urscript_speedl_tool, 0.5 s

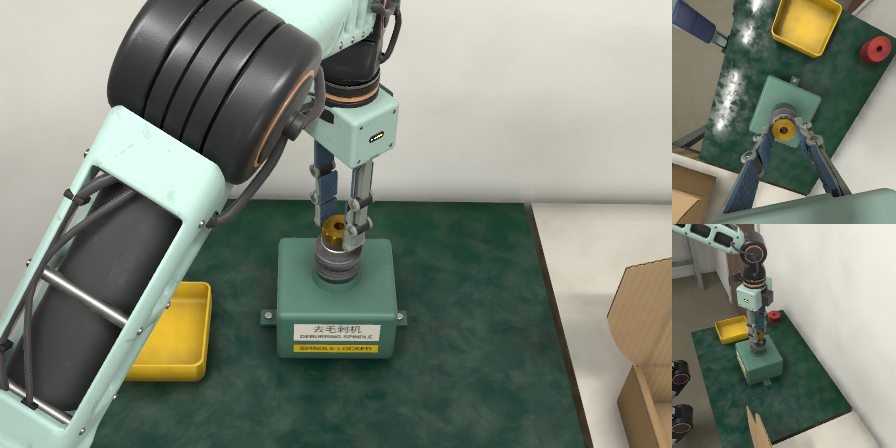R 32 704 720, 1 100 1, -63 0 77, 37. Camera 879, 3 70 71, 100 -4 0

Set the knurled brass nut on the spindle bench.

speedl(in_tool([-0.001, 0.000, 0.004, 0.00, 0.00, 1.46]), a=5)
rq_move(164)
